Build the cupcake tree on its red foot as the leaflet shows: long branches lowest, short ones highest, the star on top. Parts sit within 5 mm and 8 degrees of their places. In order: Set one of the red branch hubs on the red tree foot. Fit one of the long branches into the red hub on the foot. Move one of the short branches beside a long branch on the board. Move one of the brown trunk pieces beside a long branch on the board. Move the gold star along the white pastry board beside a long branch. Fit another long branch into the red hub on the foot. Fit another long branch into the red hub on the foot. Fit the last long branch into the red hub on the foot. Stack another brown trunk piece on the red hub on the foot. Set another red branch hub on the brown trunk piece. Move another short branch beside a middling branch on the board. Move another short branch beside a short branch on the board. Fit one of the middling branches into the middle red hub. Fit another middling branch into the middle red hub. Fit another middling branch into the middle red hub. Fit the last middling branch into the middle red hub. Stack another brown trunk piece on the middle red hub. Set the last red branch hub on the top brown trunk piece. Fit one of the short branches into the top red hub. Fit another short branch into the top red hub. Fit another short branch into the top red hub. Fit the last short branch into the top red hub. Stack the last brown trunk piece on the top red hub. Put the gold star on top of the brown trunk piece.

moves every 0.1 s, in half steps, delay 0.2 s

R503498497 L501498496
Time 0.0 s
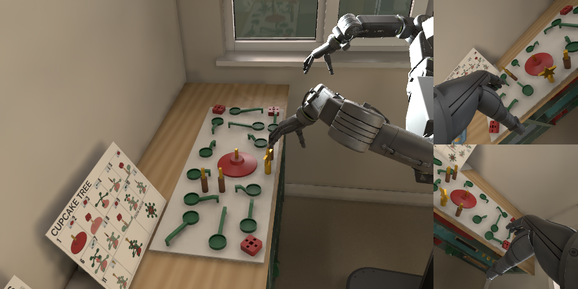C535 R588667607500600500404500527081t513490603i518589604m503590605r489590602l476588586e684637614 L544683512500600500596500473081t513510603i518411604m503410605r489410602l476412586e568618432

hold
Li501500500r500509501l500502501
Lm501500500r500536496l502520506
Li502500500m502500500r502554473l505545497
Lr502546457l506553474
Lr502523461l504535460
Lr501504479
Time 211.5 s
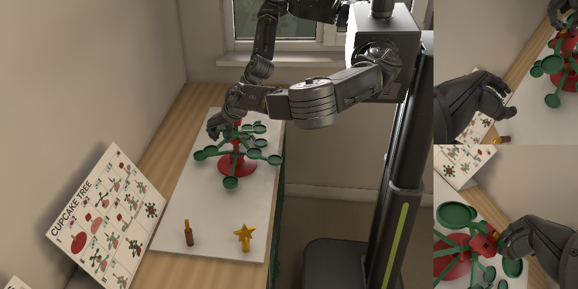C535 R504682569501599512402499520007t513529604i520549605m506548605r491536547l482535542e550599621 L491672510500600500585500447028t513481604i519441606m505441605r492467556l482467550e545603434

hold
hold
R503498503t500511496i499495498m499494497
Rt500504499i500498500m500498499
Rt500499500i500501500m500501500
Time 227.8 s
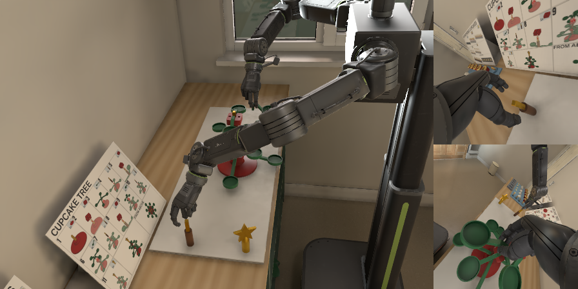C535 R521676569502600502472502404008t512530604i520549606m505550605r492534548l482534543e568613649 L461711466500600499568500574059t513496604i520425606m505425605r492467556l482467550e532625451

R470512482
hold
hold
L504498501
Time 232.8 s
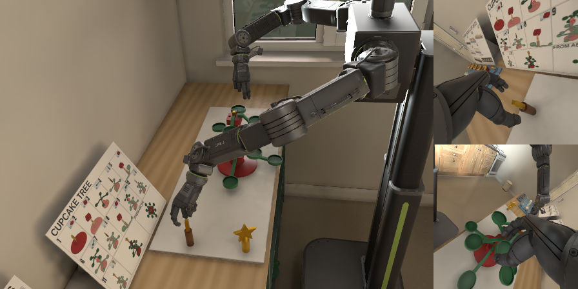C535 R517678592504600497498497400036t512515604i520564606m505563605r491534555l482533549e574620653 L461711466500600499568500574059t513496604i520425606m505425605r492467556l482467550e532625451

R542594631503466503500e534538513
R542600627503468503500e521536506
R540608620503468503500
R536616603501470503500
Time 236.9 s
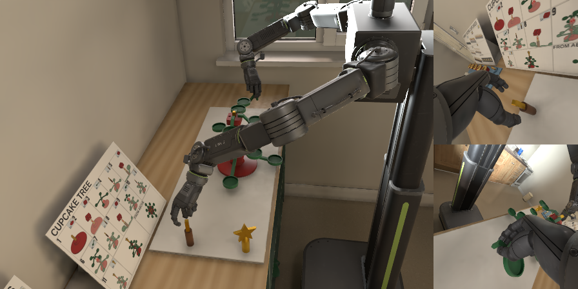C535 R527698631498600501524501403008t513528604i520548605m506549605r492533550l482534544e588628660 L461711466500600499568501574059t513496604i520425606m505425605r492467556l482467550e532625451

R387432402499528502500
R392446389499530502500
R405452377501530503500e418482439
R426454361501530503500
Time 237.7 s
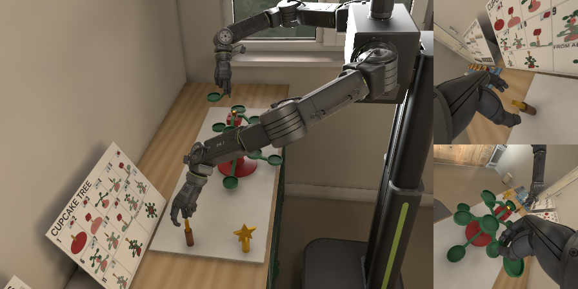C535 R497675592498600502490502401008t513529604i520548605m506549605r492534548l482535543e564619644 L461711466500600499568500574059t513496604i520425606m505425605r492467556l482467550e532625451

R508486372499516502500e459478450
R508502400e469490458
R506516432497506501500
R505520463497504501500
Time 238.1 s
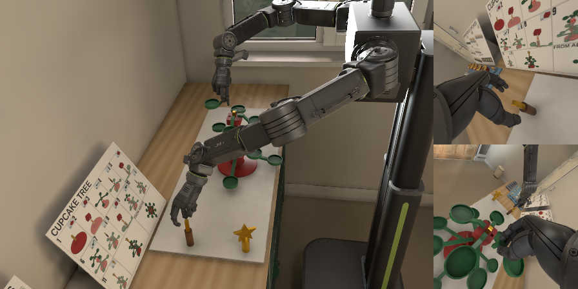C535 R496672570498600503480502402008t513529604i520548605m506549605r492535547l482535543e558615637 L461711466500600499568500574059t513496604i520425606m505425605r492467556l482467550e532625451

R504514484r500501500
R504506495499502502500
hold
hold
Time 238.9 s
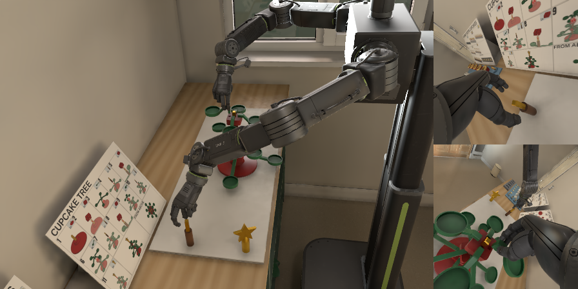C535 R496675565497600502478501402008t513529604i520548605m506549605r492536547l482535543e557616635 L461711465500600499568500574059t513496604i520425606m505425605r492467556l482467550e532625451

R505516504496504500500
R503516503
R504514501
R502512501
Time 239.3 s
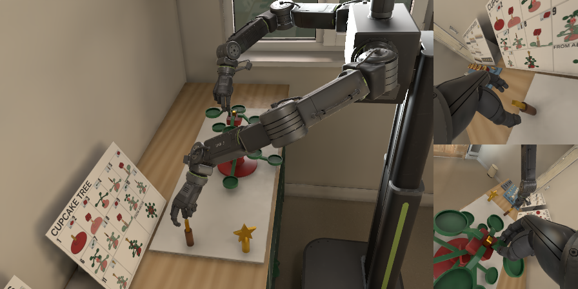C535 R497677565496600499476498403008t513529604i520548605m506549605r492536547l482535543e558618636 L461711466500600499568500574059t513496604i520425606m505425605r492467556l482467550e532625451

R504508501
R504504501
hold
hold
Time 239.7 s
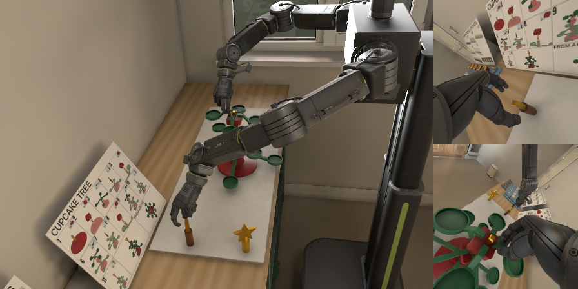C535 R497679565496600498475498403008t513529604i520548605m506549605r492536547l482535543e558620636 L461711466500600499568500574059t513496604i520425606m505425605r492467556l482467550e532625451

hold
R502506501
R502512501
R504516501
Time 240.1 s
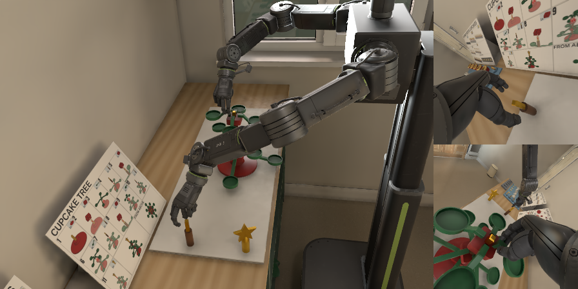C535 R497679565496600498475498403008t513529604i520548605m506549605r492536547l482535543e558620636 L461711466500600499568500574059t513496604i520425606m505425605r492467556l482467550e532625451

R504516501499500502500
R504512501
R504508501
hold
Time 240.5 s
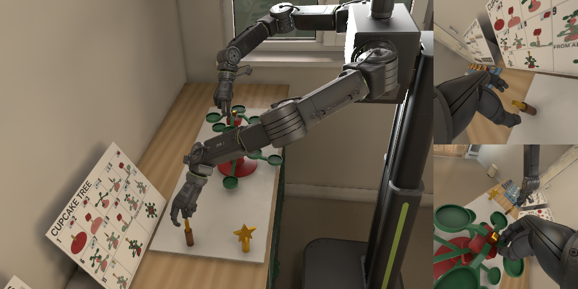C535 R497682565496600498475497403008t513529604i520548605m506549605r492536547l482535543e558621636 L461711466500600499568500574059t513496604i520425606m505425605r492467556l482467550e532625451

Rt502513496i499494498m498492496
hold
hold
Rt501507498i500497499m500496498 L502508501t500494500i500503500m500505500
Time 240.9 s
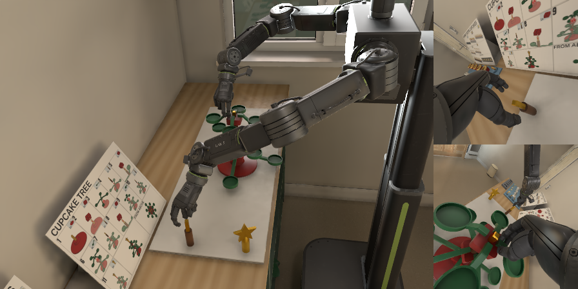C535 R497683565496600498475497403008t513529604i520548605m505549605r492536547l482535543e558622636 L461711466500600499568500574059t513496604i520425606m505425605r492467556l482467550e532625451

R502500501t500501500i499500500m501500500 L504520501502500501500
Rt500499500i500501500m501501500 L504536501m500505500
Rt500498500i500502500m501502500 L504548500t500495500i500503500m500505500
R504500501t500498500i500502500m501502500 L502556501t500495500i500503500m500505500
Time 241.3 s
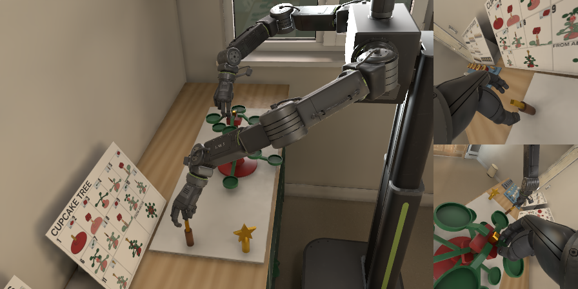C535 R497683565496600498475497403009t512528604i520549605m505550605r492536547l482535543e558622636 L461713466500600500568500574051t513492604i519428606m505429606r492467556l482467550e532626451

Rt500497500i500503500m501503500 L502560501500500500500i500504500m500505500
R504498501t500490500i500509500m500508500r500500502l500500501 L504556501t500496500i500504500m500506500
R504496501t500489500i500509500r500499503l500498505 L504548501t500496500i500504500m500506500
R504494501t500489500i500509500r500498506l500499504 L504536501i500505500m500506500e495526530
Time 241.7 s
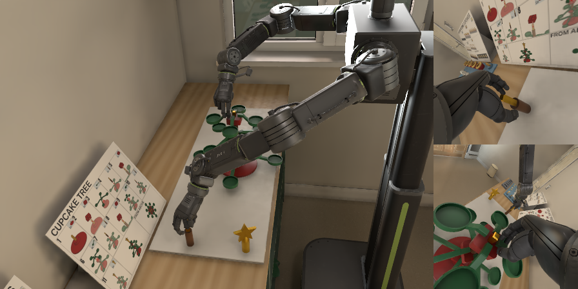C535 R497683565496600498475497403013t512527604i520551605m506552605r492536547l482535543e558622636 L461722466500600500568500574042t513487604i519431606m505435606r492467556l482467550e531631455

R504490501i500503500l500499502 L504524501t500496500i500505500m500506500
R504482501t500501500r500500503l501499502 L504512501t500496500i500506500m500506500
R504476501t500503500i500499500r500500502l501499502 Li500506500m500506500
R504476501t500504500i500499500r500500502 Lt499496500i500506500m500506500
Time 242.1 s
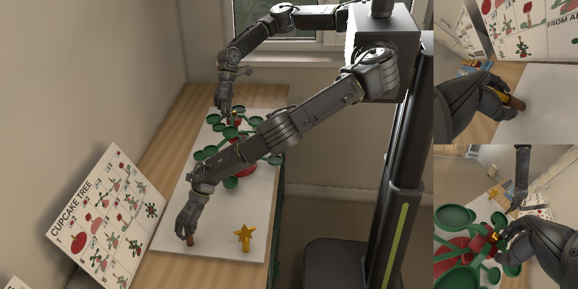C535 R497681565496600498475497403032t512515604i520560605m505559605r492534553l482533547e558621636 L461729466500600500568500574030t513482604i519438606m505443606r492467556l482467550e531636459

R504482501 Lt499496500i500506500m500506500
R504488501l500500501 Lt500496500i500507500m500506500
Rr500500501 Lt500501500i500507500m500501499
Li500507500
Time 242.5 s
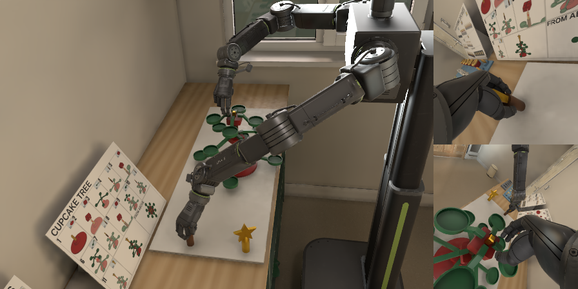C535 R497679566496600498475497403028t512519604i520559605m505559605r492534555l482532549e558620636 L461729466500600500568500574021t513480605i519444606m505448606r492467556l482467550e531637459

Lt500498500i500503500m500502499
Lt501490498i500503498m500506498r500500499
Lt501484497i499504498m500508498r500500497l501500498
R505488504 L504486501t501489497i500503498m500505498
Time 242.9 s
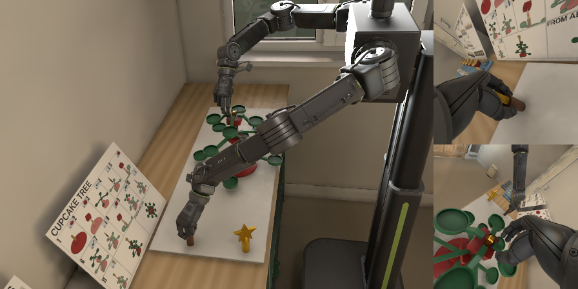C535 R497678566496600498475497403028t512519604i520559605m505559605r492534556l482532550e558619636 L461729466500600500568500574020t513481605i520449606m505449606r492467556l482467550e531636459

R507466509 L504464501500502500500t501488498i499504499m499506498
R515448534e516468525 L508432512500506500500t501488497i499506498m499507497r500500498l501500498
R529442571 L517402530500512500500r500500498
R541454612 L529384560500520500500t500487497m500508497r500500498l500500498e505426457
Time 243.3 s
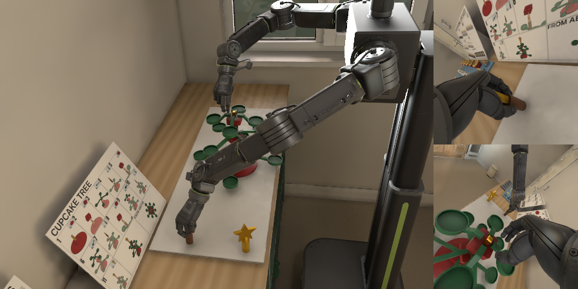C535 R497674567495600498476497403028t512519604i520559605m505559605r492534556l482532550e559617638 L461725466500600500569500573018t513479605i520448606m505450606r492467553l483467548e531633456

R551476643 L541382590500528500500t500485496i499507498m500508496r500500498l500500498e503426469
R557498660 L551390613500534500500t501484495m500509496r500500498
R558512663 L555400626501536498500i499508498m499509496r500500498l500500498
R554516651 L558408631501540498500t501483495r500499498l500499498
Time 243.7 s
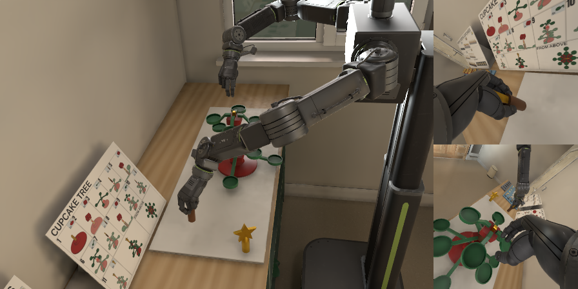C535 R503669584495600498475497403028t512519604i520559605m505559605r492534556l482532550e568614648 L465708476499600500576500565018t513479605i520448605m506450606r492467551l482467546e532624450

R549516632 L557414633501542498500e487458517
R540514605 L559416631501544498500e485456529
R531510578 L559416631501546498500
R521506551 L559416631501546498500t500484496r500499499l500499499
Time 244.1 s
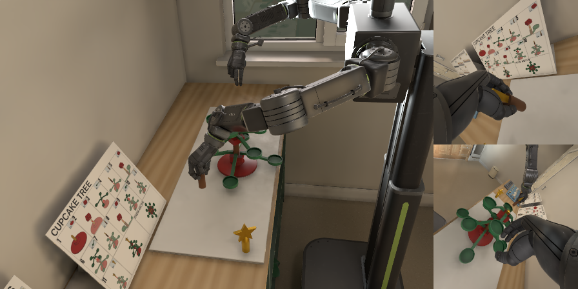C535 R512671608495600498475496403028t512519604i520559605m505559605r492534556l482532550e584617659 L474693497500600500589500546017t513479604i520448606m505450606r492466548l482466544e532616449

R512502526 L559416631501546498500e478446554
Re499494502 L559416633501546498500e477436562
L559416631500546500500e478436569
L559416633500544500500r499499499e482426581
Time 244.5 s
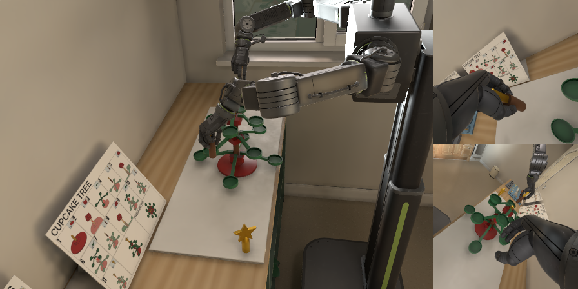C535 R515672617496600498475497403028t512519604i520559605m505559605r492534556l482532550e590617662 L485678522500600500598500519017t513479605i520449606m505450606r492465548l482465543e528605458

L561414634500542500500e488422589
L559420631501538498500e491434591
L558428629501534498500e498438596
L554452617501528498500e501448594
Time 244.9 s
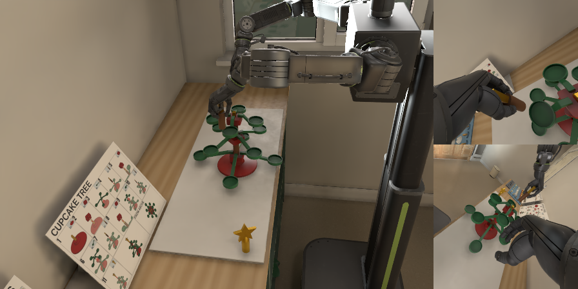C535 R515672617496600498475497403028t512519604i520559605m505559605r492534556l482532550e590616662 L493666541500600500600500497017t513479605i520449606m505450606r491464547l482465543e526596468

L546482599500522500500e499470587
L535512571500516500500e495496569
L521530542502512501500
L511532517
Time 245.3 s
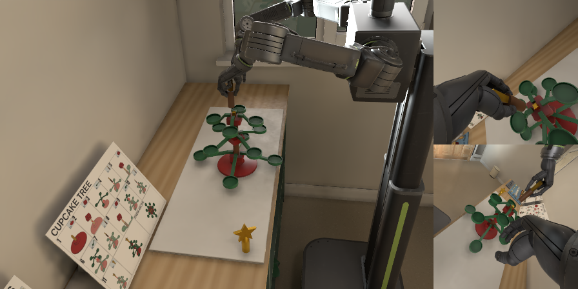C535 R515672617496600498475497403028t512519604i520559605m505559605r492534556l482532550e590616662 L502659562500600499598500480017t513479605i520449606m505450606r491464547l482465543e526587486

hold
hold
L503502497
hold
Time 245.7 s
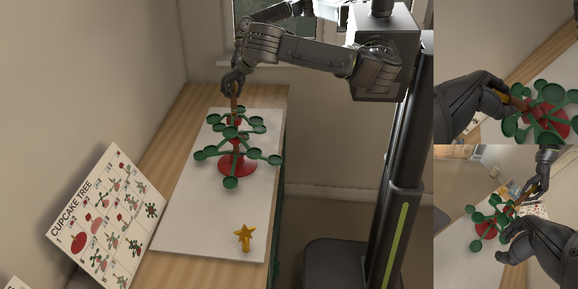C535 R515672617496600498475497403028t512519604i520559605m505559605r492534556l482532550e590616662 L503663564500600500597500477017t513479605i520449606m505450606r491464547l482465543e525589489

L503500499
hold
hold
hold
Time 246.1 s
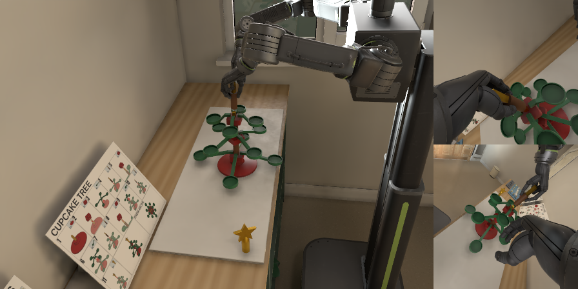C535 R515672617496600498475497403028t512519604i520559605m505559605r492534556l482532550e590616662 L503664565500600500597500477017t513479605i520449606m505450606r491464547l482465543e525590489

R502498494 L500498494
hold
hold
hold
hold
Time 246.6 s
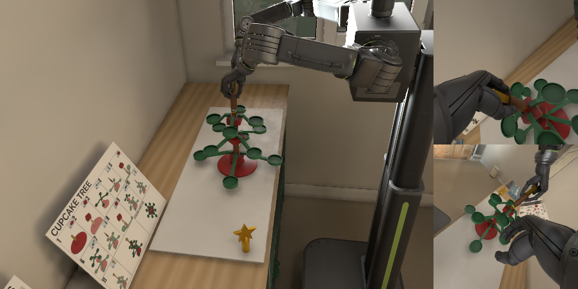C535 R515672617496600498475497403028t512519604i520559605m505559605r492534556l482532550e590616662 L503664564500600500597500477017t513479605i520449606m505450606r491464547l482465543e525590488

L500504494499510497500
L498510493500520496500
L497512492500520496500
L498512493
L501508496
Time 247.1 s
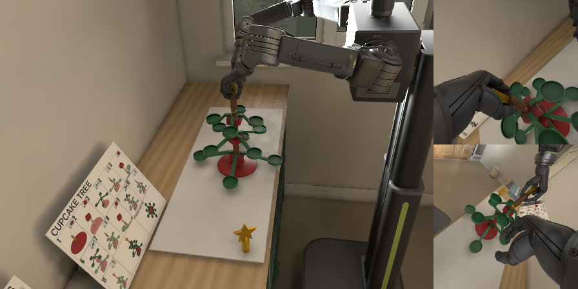C535 R515672617496600498475497403028t512519604i520559605m505559605r492534556l482532550e590616662 L502665564502600500595498470017t513479605i520449606m505450606r491464547l482465543e524591486

L503508499
L503510499
L501512498
L501510496
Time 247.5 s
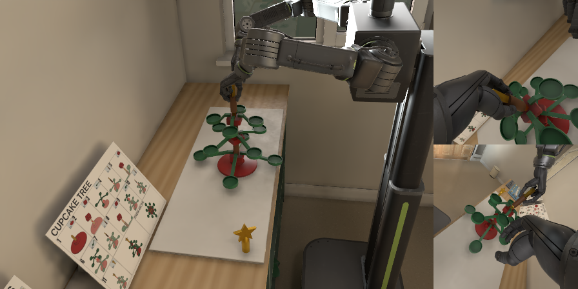C535 R515672617496600498475497403028t512519604i520559605m505559605r492534556l482532550e590616662 L502667564502600500595498468017t513479605i520449606m505450606r491464547l482465543e524592486

L501508496
hold
hold
hold
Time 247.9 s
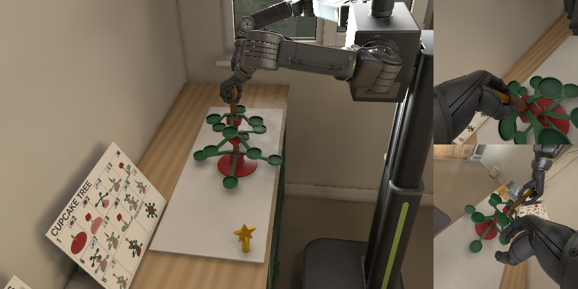C535 R515672617496600498475497403028t512519604i520559605m505559605r492534556l482532550e590616662 L502668564502600500595498468017t513479605i520449606m505450606r491464547l482465543e524593486

L503506497500498500500
L503514497500496500500
L501520496500494500500
L501518498498494499500
L501514498t501484496i498508497m500510495r500499500e500502513
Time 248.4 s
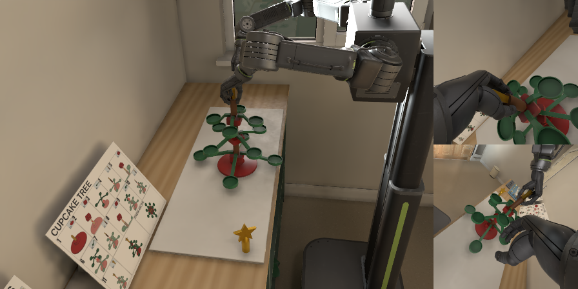C535 R515672617496600498475497403028t512519604i520559605m505559605r492534556l482532550e590616662 L502670564502600500595498469017t513479605i520449606m505450606r491464547l482465543e523594487

L503510497e500502511
hold
hold
hold
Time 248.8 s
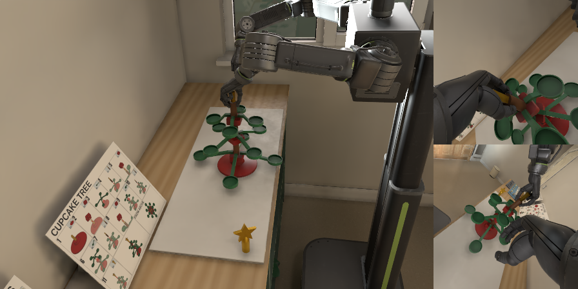C535 R515672617496600498475497403028t512519604i520559605m505559605r492534556l482532550e590616662 L502672564503600499596497471017t513479605i520449606m506450605r491464547l482465543e523595488

hold
L501500498t501487497i499505498m499507497
L501498498t500496499i500502499m500502499
Lt500501500i500499500m500499500
Lt500501500i500499500m500499500
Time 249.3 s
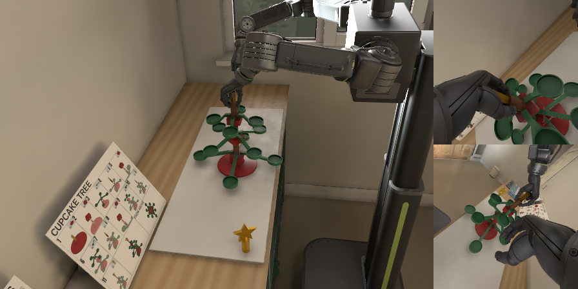C535 R515672617496600498475497403028t512519604i520559605m505559605r492534556l482532550e590617662 L502672564503600499596497471018t513480605i519449605m506450605r491464547l482465543e523595488

Lt500502500i500498500m500498500
Lt500502500i500498500m500498500
L503498497t500505500i500493500m500492500r500501501l500500501
L503494497t500509500i500488500m500486500r500500503
L501476496t500507500i500488500m500487500r500501504l500501503
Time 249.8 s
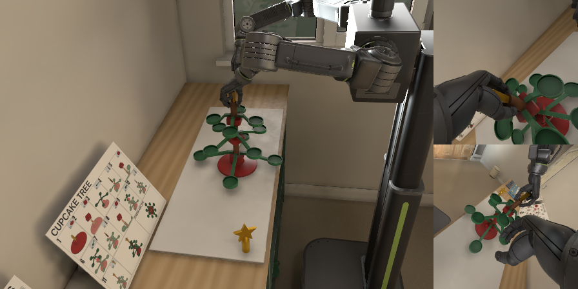C535 R515672617496600498475497403028t512519604i520559605m505559605r492534556l482532550e590617662 L502672564503600499596497471025t513483605i520445605m506447605r491464547l482465543e523595488

L501454498t500503500r500503504l501503504
L501432498r500502505l501502505
L501422496t500499500m499499500r500500503
L502434488r500499503e513462483
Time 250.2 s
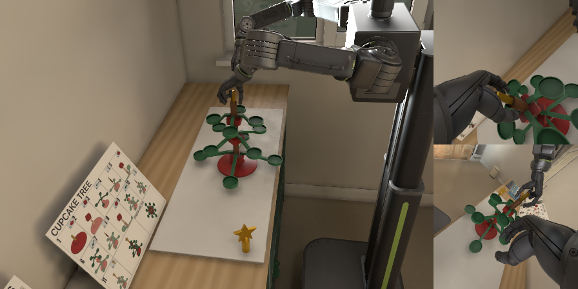C535 R515672617496600498475497403028t512519604i520559605m505559605r492534556l482532550e590617662 L502668564503600499596497471043t513489605i520434605m506434606r491466551l482467546e524593488

L502458473500502500500r500500502l500500501
L502494445500508500500l500500501
L503524418500514500500l500500501
L504548386500522500500e513526385
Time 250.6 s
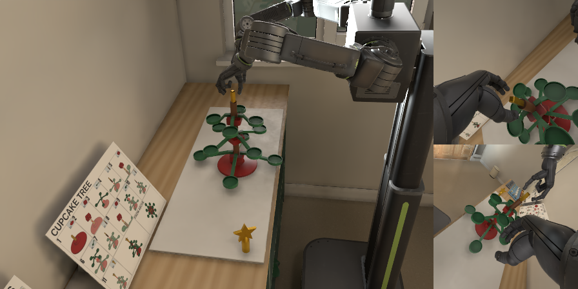C535 R515672617496600498475497403028t512519604i520559605m505559605r492534556l482532550e590616662 L502658562503600499596497471043t513488605i520433605m505434606r492466555l482468549e526587484

L506562365500530500500e525536366
L508570353502538501500e540552348
L509572352502542501500e557572338
L511572352500544500500e576592338
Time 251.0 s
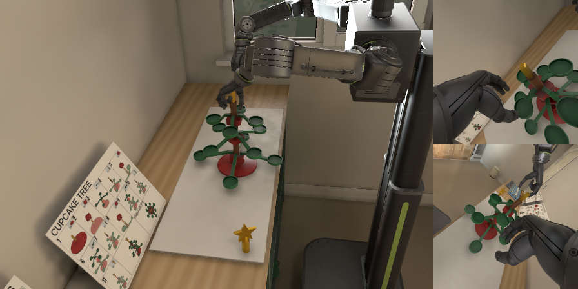C535 R515672617496600498475497403028t512519604i520559605m505559605r492534556l482532550e590616662 L502668540502600499590498456043t513488605i520433605m505434606r492466555l482468550e529592461

L511572352500546500500e592592353
L509572352500548500500e601580374
L506572353499548502500e603564396
L506570353501548503500e600552416
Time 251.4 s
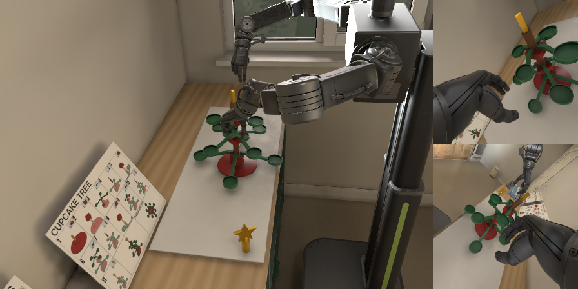C535 R515672617496600498475497403028t512519604i520559605m505559605r492534556l482532550e590616662 L503680516502600499575498433043t513488605i520433605m505434606r492466555l482468550e544607435

L506570353501548503500e590542436
L506570353501548503500
L506570353499546502500
L506568355499542502500
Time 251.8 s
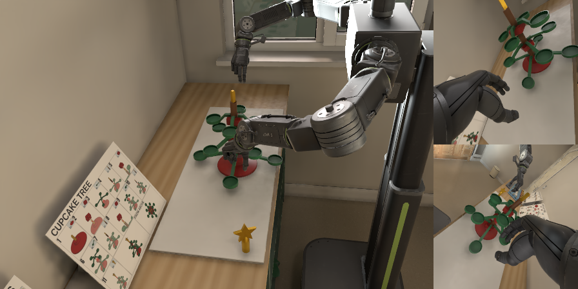C535 R515672617496600498475497403028t512519604i520559605m505559605r492534556l482532550e590616662 L504690495502600499557498418043t513488605i520433605m505434606r492466555l482468550e556613424

L505566361502538501500
L505558378502532501500
L505548397501524503500
L504536420499516502500
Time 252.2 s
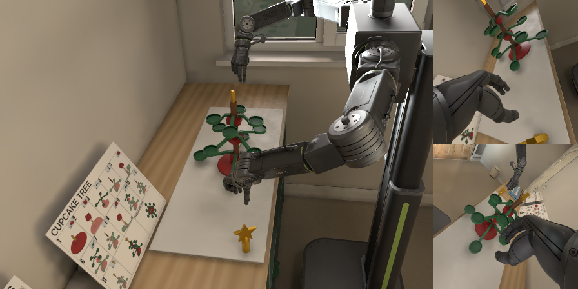C535 R515672616496600498475497403028t512519604i520559605m505559605r492534556l482532550e589616662 L505703468501600499534499406043t513488605i520433605m505434606r492466555l482468550e565618419

L505526442499512502500
L504516467
hold
hold
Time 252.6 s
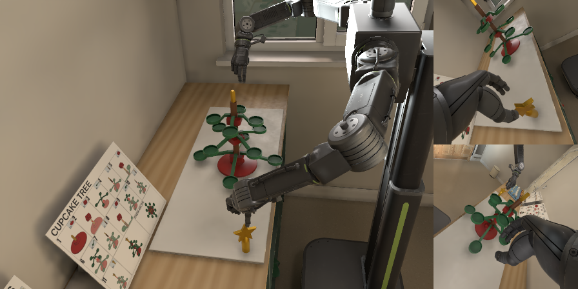C535 R515672616496600498475497403028t512519604i520559605m505559605r492534556l482532550e589616662 L505708457500600500527500404043t513488605i520433605m505434606r492466555l482468550e566620419

hold
L502498501
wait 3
L503498503
hold
hold
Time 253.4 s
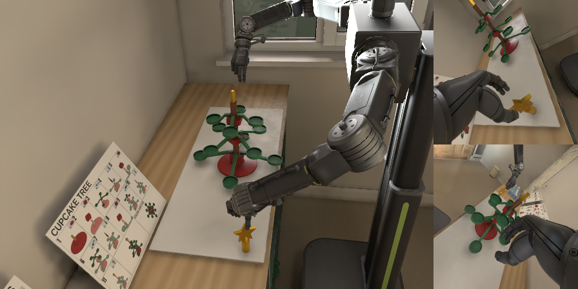C535 R515672616496600498475497403028t512519604i520559605m505559605r492534556l482532550e589616662 L505709456500600500526500403043t513488605i520433605m505434606r492466555l482468550e565620420

hold
L502508501t500497500i500503500m500503500
L502522501t500495500i500505500m500505500
L502538501t500495500m500506500
L504552501t500495500i500505500m500506500
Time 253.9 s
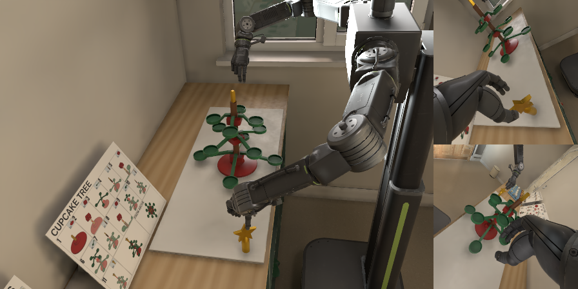C535 R515672617496600498475497403028t512519604i520559605m505559605r492534556l482532550e589616662 L505709456500600500526500403042t513488605i520434605m505434606r492466555l482468550e565620420

L502556501t500495500i500505500m500506500
L504552501t500495500i500505500m500506500
L502540501t500495500i500505500m500506500
L504530501t500495500i500505500m500506500
